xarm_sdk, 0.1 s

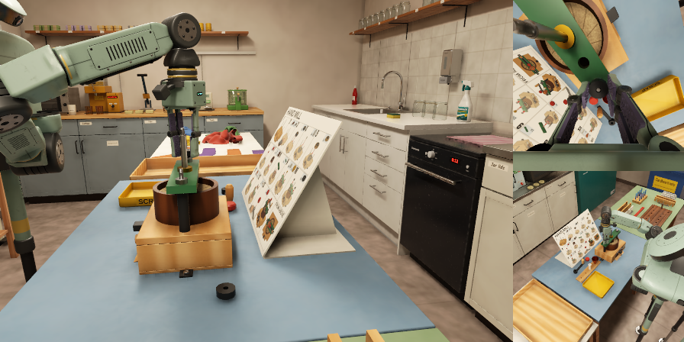R 597 -230 194, 0 0 -100, -75 67 0, 29. Base. Camera 545 -1021 337, 25 94 -25, 96 -26 -1
arm.set_servo_cartesian([596.9, -229.6, 194.4, 179.9, -0.2, -131.8])
arm.set_gripper_position(204)
base.move(0.0, 0.0, 0.0)

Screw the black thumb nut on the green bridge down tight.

arm.set_servo_cartesian([596.9, -229.6, 194.4, 179.8, -0.1, -132.4])
arm.set_gripper_position(160)
